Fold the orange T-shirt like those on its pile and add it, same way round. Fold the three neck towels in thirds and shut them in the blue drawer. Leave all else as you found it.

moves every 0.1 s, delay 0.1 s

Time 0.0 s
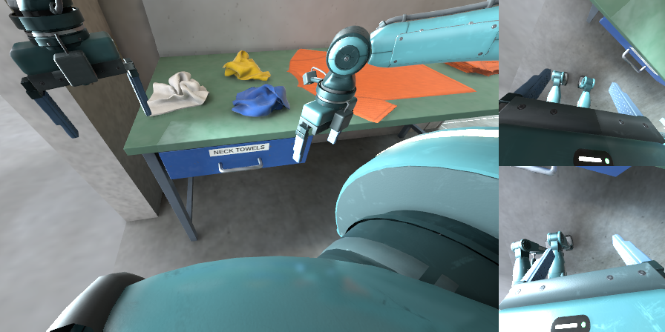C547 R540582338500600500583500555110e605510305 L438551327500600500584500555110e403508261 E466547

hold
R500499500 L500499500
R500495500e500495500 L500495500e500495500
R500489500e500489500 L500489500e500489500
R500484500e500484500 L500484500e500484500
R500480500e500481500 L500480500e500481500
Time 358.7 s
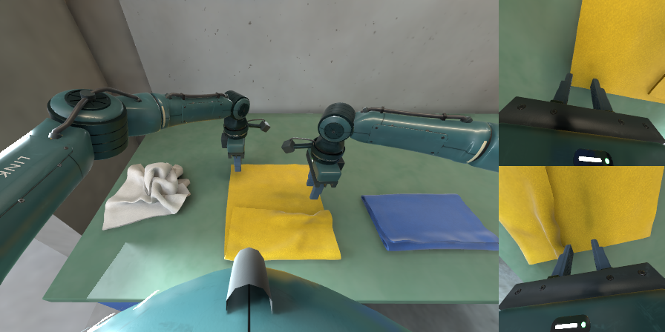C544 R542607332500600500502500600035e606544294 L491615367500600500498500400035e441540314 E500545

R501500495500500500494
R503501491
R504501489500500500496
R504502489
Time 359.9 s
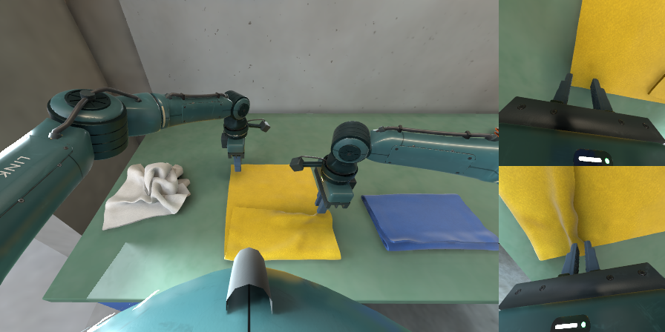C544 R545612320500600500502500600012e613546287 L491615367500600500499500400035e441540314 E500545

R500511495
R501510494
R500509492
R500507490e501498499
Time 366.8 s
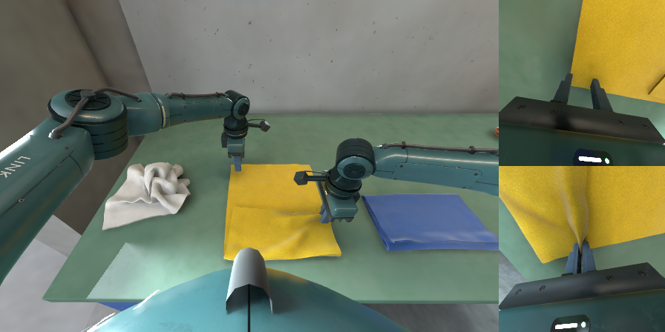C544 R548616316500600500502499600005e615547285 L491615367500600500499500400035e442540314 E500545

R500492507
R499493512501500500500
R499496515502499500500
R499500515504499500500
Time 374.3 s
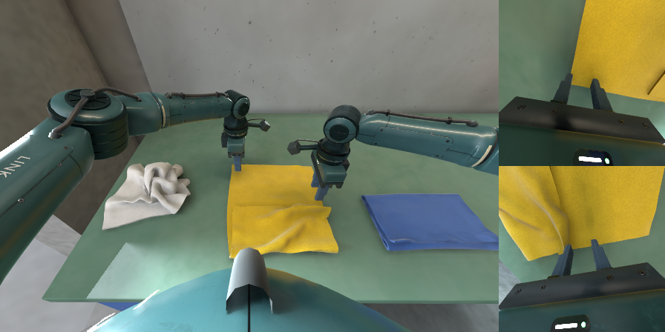C544 R546609334499600499502501600035e608545293 L491614367500600500499500400035e441540314 E500545

hold
R500500501
hold
hold
R500501505
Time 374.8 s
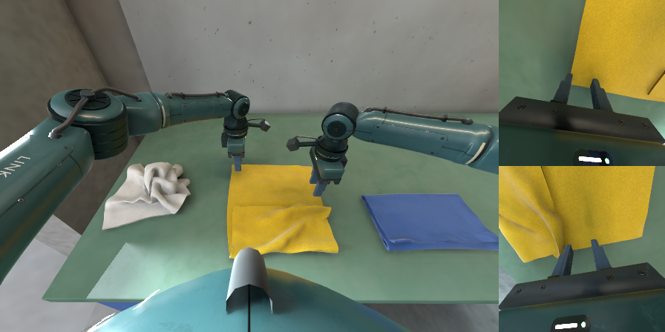C544 R545609336500600500502500600035e607545293 L491614367500600500498500400035e441540314 E500545

R500502510
R500503515
R500504520
R500505526e487499510
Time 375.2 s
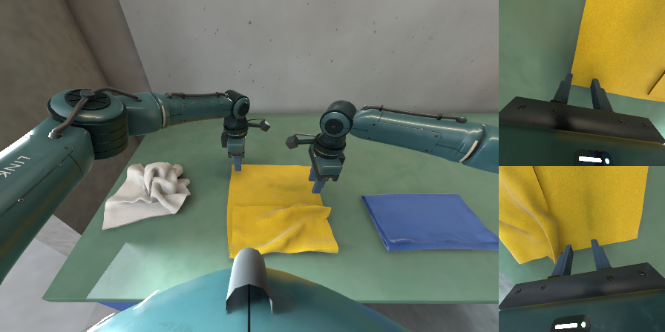C544 R545610341500600500502500600035e604546296 L491614367500600500499500400035e441540314 E500545

R500506530501500500500
R500505532
R500506532
R500505528
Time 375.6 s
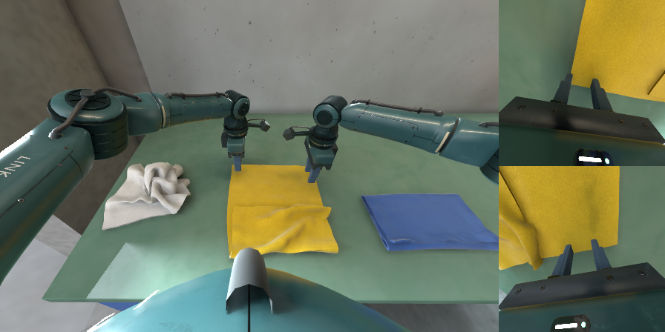C544 R546612352500600500502500600035e599546300 L491615367500600500499500400035e441540314 E500545

R500504523
R501503517
R501502512
R500501506
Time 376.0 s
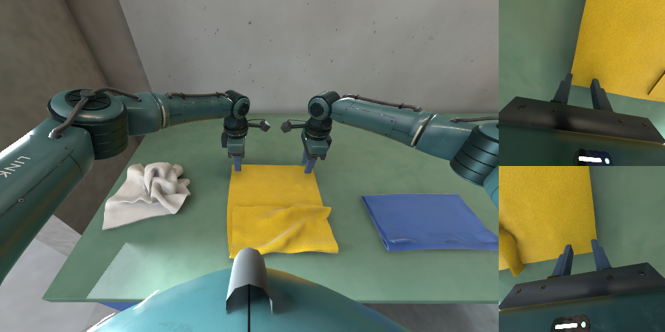C544 R546614363500600500502500600035e591548304 L491615367500600500499500400035e442540314 E500545

hold
hold
R500504500 L501504500
R500509500 L503507499
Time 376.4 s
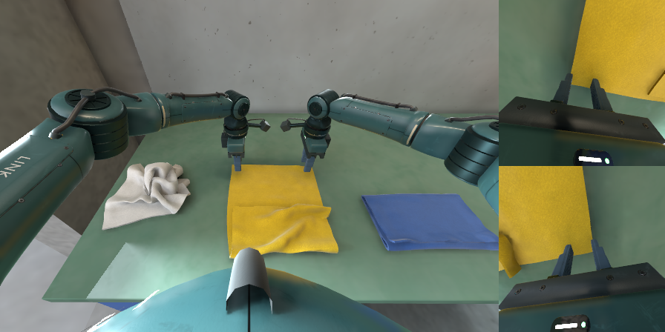C544 R546614364500600501502499600035e591548304 L491615367500600500499500400035e442540314 E500545

R499511500 L503509499
R499510500 L503508500
R499508500 L502507500
R500506500 L502505500
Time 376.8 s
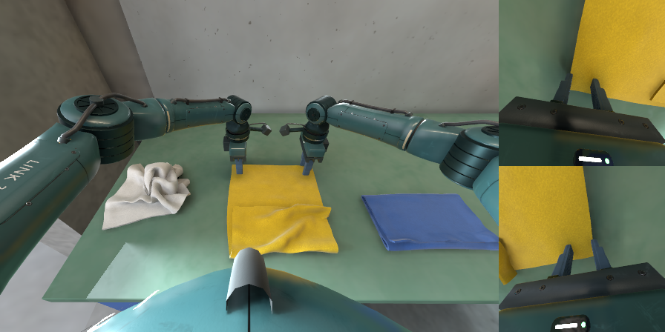C544 R546619364500600501502499600035e590550304 L493619367500600500498500400035e443543314 E500545

hold
hold
hold
R500501500 L500501500
R500502500 L500502500
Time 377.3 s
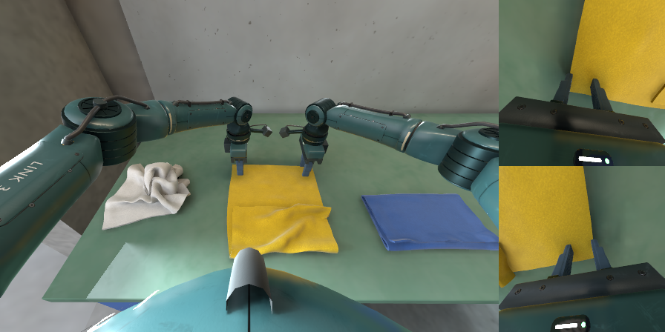C544 R546620364500600501502499600035e590551304 L493619367500600500498500400035e444543314 E500545

R500503500 L500503500
R500504500
R500504500
L500503500
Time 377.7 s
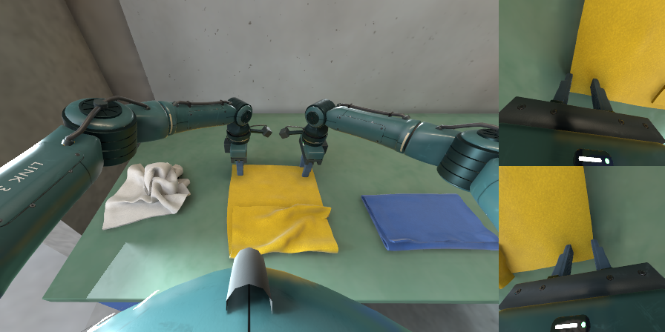C544 R546620364500600501502499600035e590551304 L493619367500600500499500400035e444544314 E500545

R500504499499500499495 L500504500500500501495
R500504498 L500504498
R500504497500500500494 L500504497500500500494
R500504497 L500503497
R500504497500500500496 L500504497499500500496
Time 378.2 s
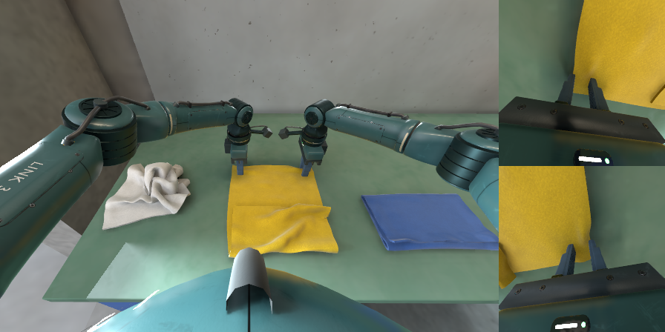C544 R545620363500600500502500600025e590551304 L493620367500600501499501400025e444543315 E500545

R500504496 L500504496
R501504496499500500495 L500504496500500500494
R501504496 L500504496
R501504497499500500495 L499504497499500500496
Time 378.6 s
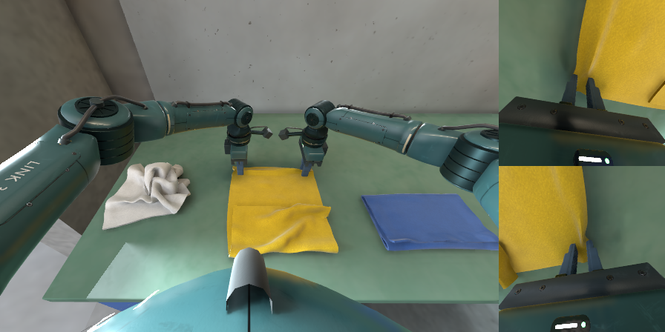C544 R545620362500600500502500600017e591551304 L493619366500600501499501400016e442543315 E500545

R501504496 L499503496
R501505496500500500494 L499504496499500500494
R501504494500501500494 L500504495500500500494
L500504495
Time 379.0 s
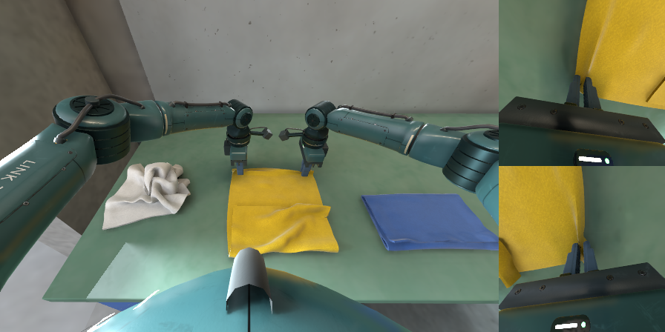C544 R545620361500600501502499600005e592551303 L493619364500600500499500400005e441542315 E500545

R501505497
hold
R501504498 L499504499
hold
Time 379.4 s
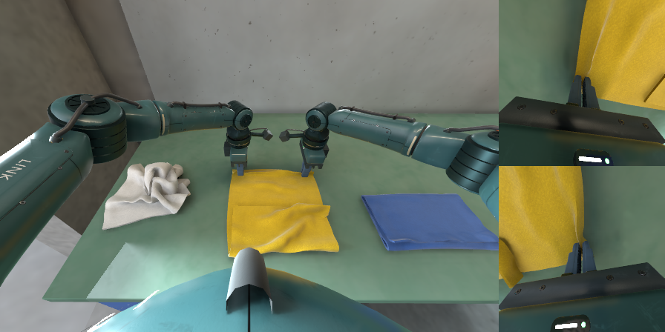C544 R545620360500600501502499600005e592551303 L493619363500600501499501400005e440542315 E500545

hold
R501501498 L499501498
R502496497 L499498498
R502491496501499500500 L499494496500501501500
R501486494 L499488494501501501500
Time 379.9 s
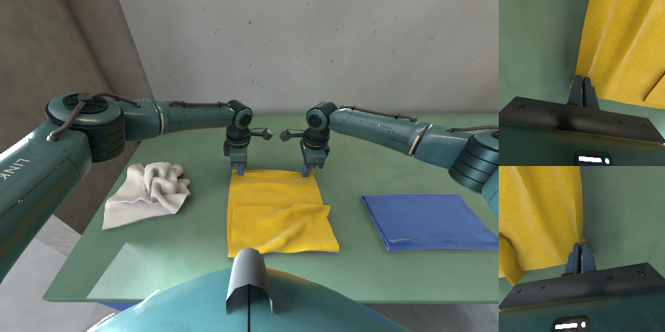C544 R545618359500600501502499600005e594550302 L493618362500600501498501400004e439541314 E500545

R500482491502500499500 L499484490502500501495
R500479488502500499500 L499482487503500500500
R500480487503500500500 L500482484503500500500
R500483487503500500500 L500483482503500500500
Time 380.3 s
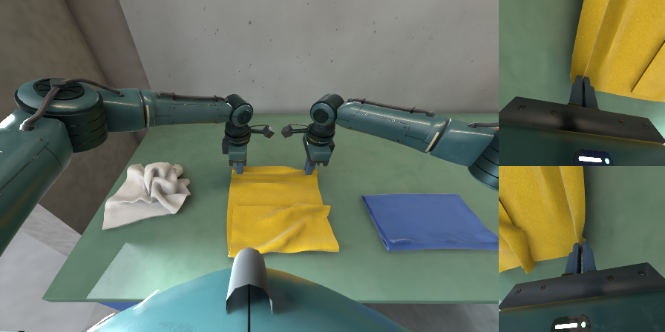C544 R545611355501600504501496600005e597548300 L493612358499600504498504400002e435536314 E500545

R500485486503500500500 L500484480503500500500e487483497
R500486484503500500500 L500486480503500500500e488482496
R500489482503500500500 L500489478502500500500e489485496
R500491480503500500500 L500491477502500500500e490487496
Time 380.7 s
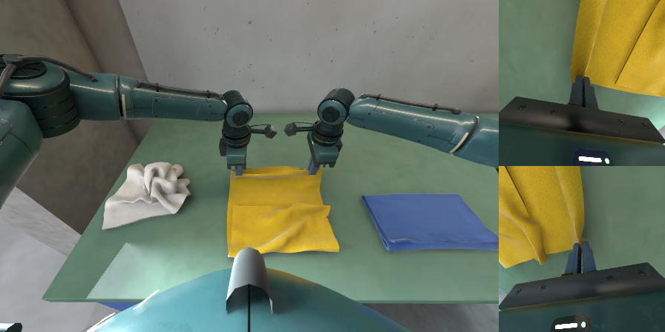C544 R545604348501600509501491600005e603545297 L493605349500600509498509400002e429529313 E500545

R500493478503500500500 L500493476503500500500
R500494477503500500500 L500494476503500500500
R500496477502500500500 L500496476502500500500
R500497477502500500500e510494491 L500496477502500500500
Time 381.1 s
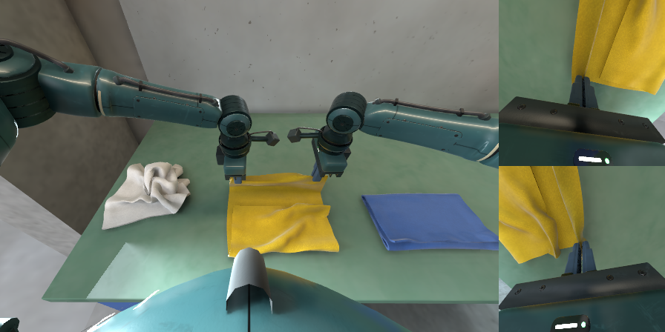C544 R545601337500599515501485599005e610543291 L492602337500599514498514401002e424523311 E500545

R500499481502500500500e507496493 L500498482502500500500
R500499486 L500499487
R500500493 L500500494
hold
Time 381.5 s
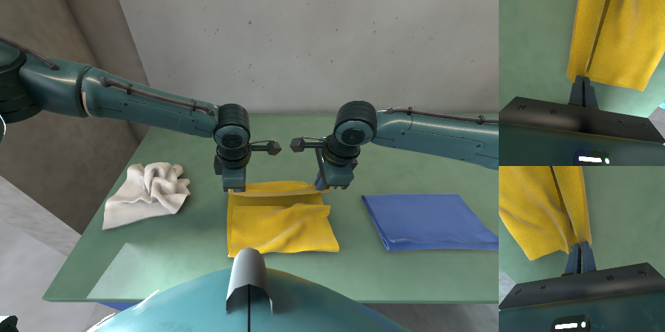C544 R545601331500599516501484599005e612542288 L492601331500599516498516401002e423521310 E500545

L500500500
R500500500
L500500500501500500500
hold
hold
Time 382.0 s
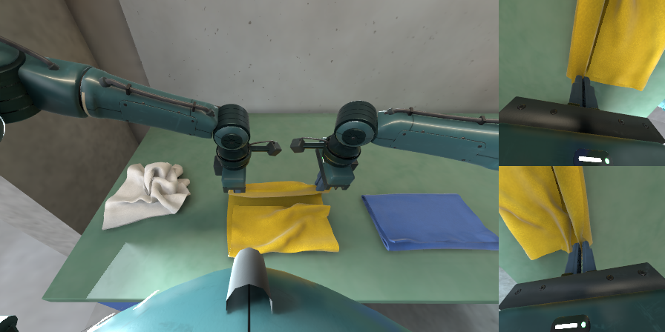C544 R545601331500599516501484599005e612542288 L492601331500599516498516401002e423521310 E500545

R500501496501500500500 L500501496
R500502491 L500502490
R500504486501500500500 L500504484501500500500
R500505483502500500500 L500505481502499500500
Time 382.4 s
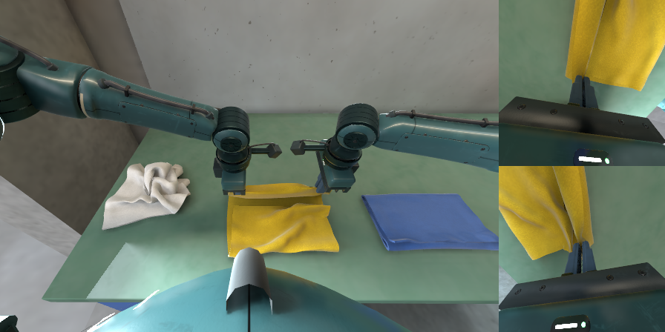C544 R545601329500599517501483599005e613543288 L492601329500599517498517401002e422521310 E500545

R500506481 L501506479502499500500e503496500
R500507481501500500500 L501507479502500500500
R500508482502500500500 L500508479502500500500
R500509482502500499500 L500509480502500500500
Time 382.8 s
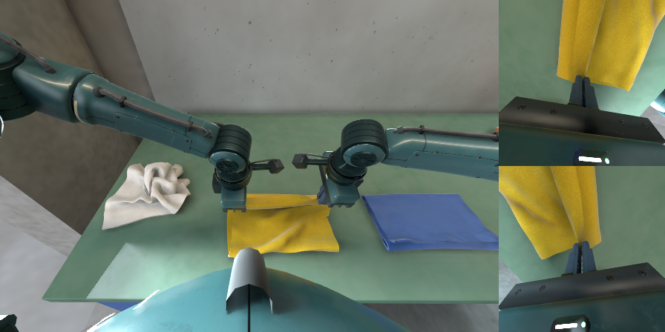C544 R545603321500598519501481598005e615544285 L492604321500598520498520402002e423520310 E500545

R500510482502500499500 L500510481502500500500
R500511483503500500500 L500511481503500500500
R500512483503500500500 L501512482503500500500
R501513484503500500500 L501512483503500500500
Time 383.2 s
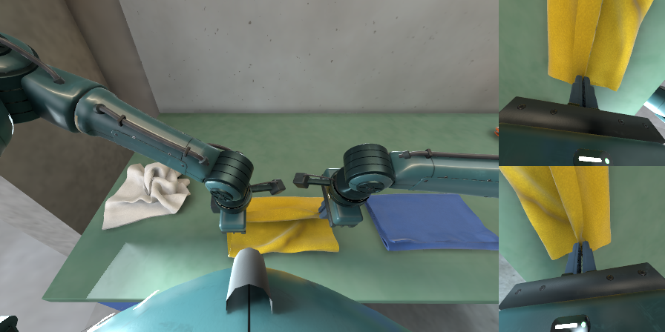C544 R545608312501597524501476597005e617547282 L492609311500597524498524403002e427523312 E500545

R501513486 L500511486503500500500
R500512489502500500500 L500510488502500500500
R500509492 L500508492e506503502
R501506495501500500500 L500506494501500500500e507501501
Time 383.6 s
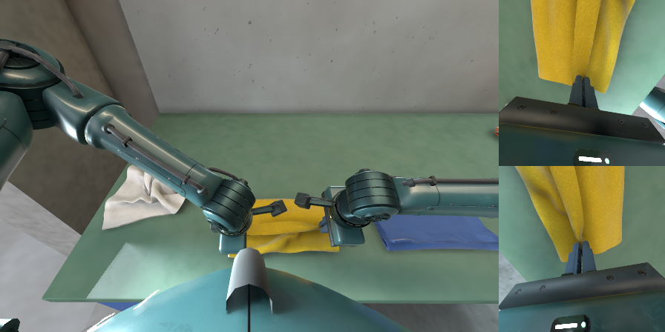C544 R545613307501596527502473596005e618550280 L492613306500596527498527404002e429525312 E500545

R500503498
R500501499
R500500500
hold
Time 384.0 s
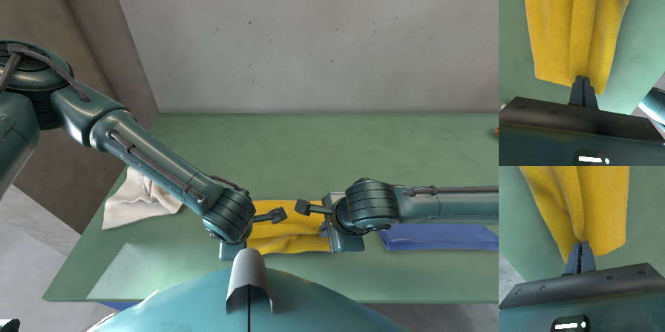C544 R545614306500596528502472596005e618551280 L492615304500596528498528404002e431525313 E500545

hold
R500500500500500500496 L500500500500500500510
R500500500499500500508 L500499500499500500511
R500500499498500500500 L500499499498500500500
R500500498498500500514 L500499497497500500508
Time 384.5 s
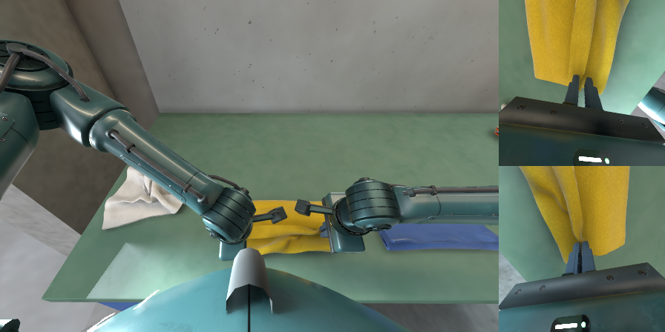C544 R545614306501596527502473596011e618550280 L492614304500596527498527404013e430525313 E500545

R500501493495500500500 L500500493495500499500
R500501488493500500505 L499500488493500500505
R499500485492500500500 L499500484492500500500
R500500482492500500500e499496501 L500500482492500500500
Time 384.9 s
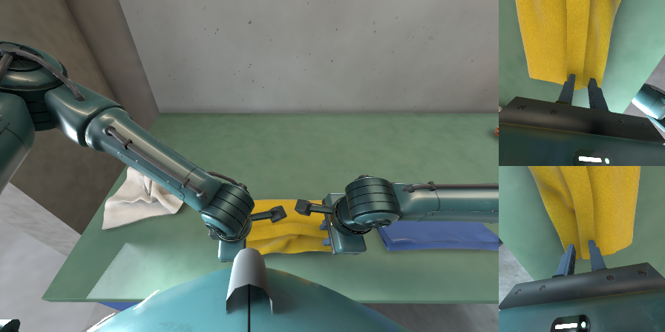C544 R545614302501598519502481598026e618550280 L492614301500598519498519402026e429526312 E500545

R500501481493500500500 L500501482493500500500
R500501482494500500500 L500501482494500500500
R500500483493500500500 L500500483494500500500
R500497485493500500500 L500497485493500500500
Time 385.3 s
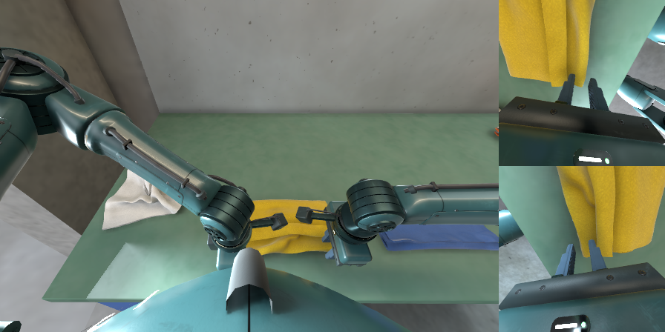C544 R545615295500600510502490599026e618550280 L492615294500600510498510401026e429527313 E500545

R500492490495500500500 L500492490494500500500
R500486496497500500500 L500487496
R499484499498500500500 L500484499499500500500
R499484499 L500484500499500500500
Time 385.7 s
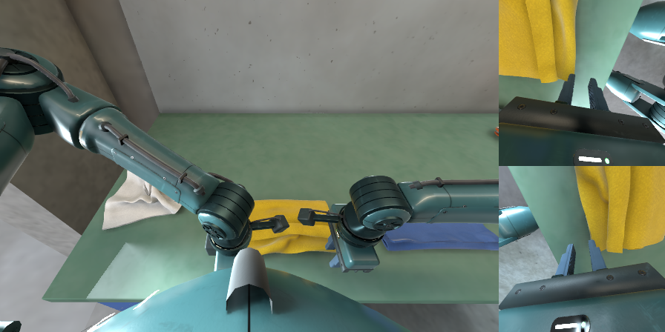C544 R545611290500600502502498600026e619548280 L492610289500600502498502400026e427525312 E500545

R500485500499500500500 L500486500
R500488500499500500506 L500488500499500500506
R500492500 L500491500
R499494500 L500494500
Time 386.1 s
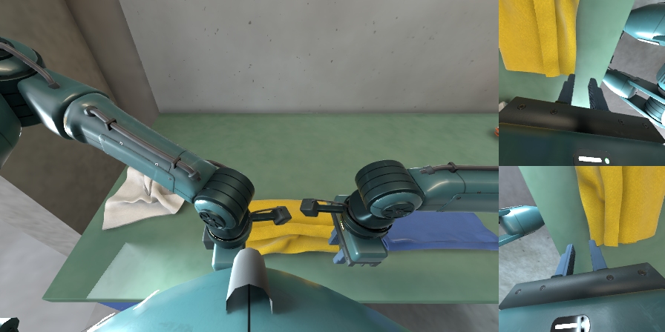C544 R545605290501600501502499600032e619545280 L492604289500600501499501400031e425523311 E500545

L500497500
R500499500
hold
hold
hold
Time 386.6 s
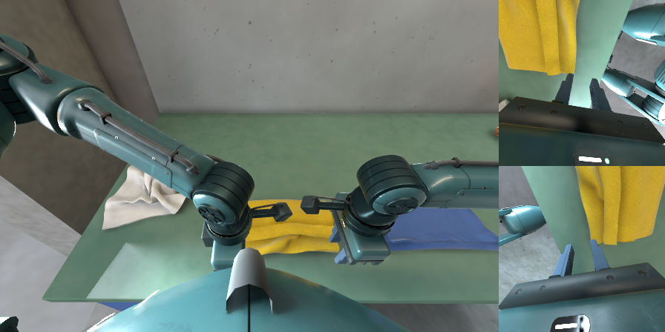C544 R545604290501600501501499600032e619545280 L492603289500600501498501400032e425522311 E500545

hold
R499500503 L501500503
R499500506499500501500 L502500506
R498500510 L502500510
R498500512500500500495 L503501512499500500495
R497501515 L504501516
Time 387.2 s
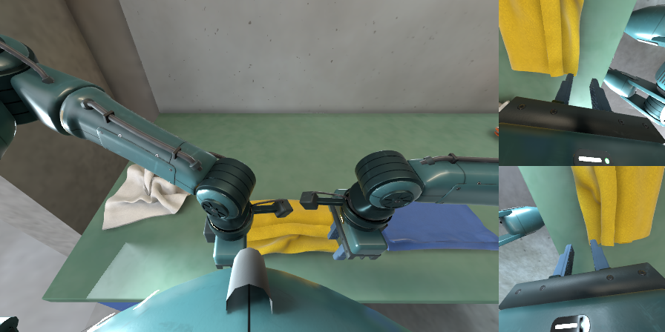C544 R544604293500600500501500600030e618545281 L493603292500600501498501400032e425523311 E500545

R496501518 L504501519e501500500
R495502520 L505502520e503499500
R496502519500500500494 L505502520500500500494
R496502519e494497508 L505502520
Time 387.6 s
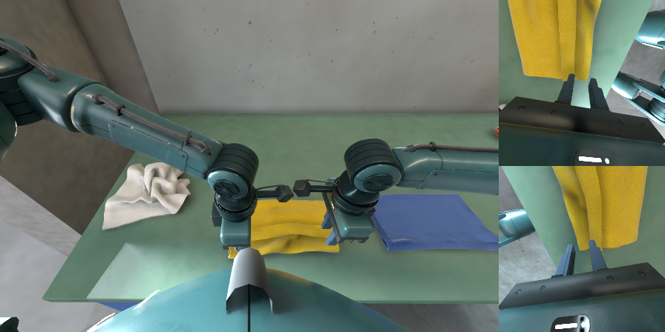C544 R543604301500600500501500600023e615545285 L495604300500600500498500400023e425523311 E500545

R496503519500500501496 L504503520500500500496
R497504519 L504504519
R497505519500500500495 L504505519500500500495
R498507518 L503506519
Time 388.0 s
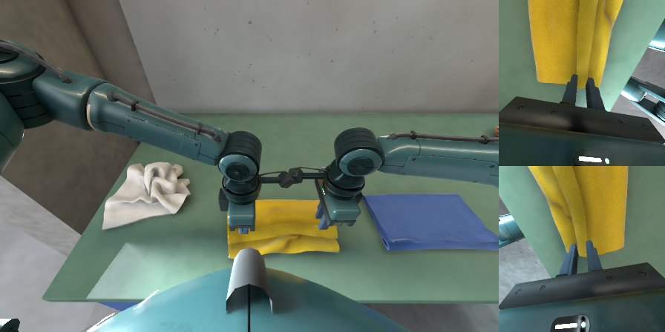C544 R541605309500600499501501600017e613545287 L497605308500600499498499400017e426525312 E500545

R498510517 L502509518
R499513515 L501513515
R500516511 L500516512
R501519506 L500519506
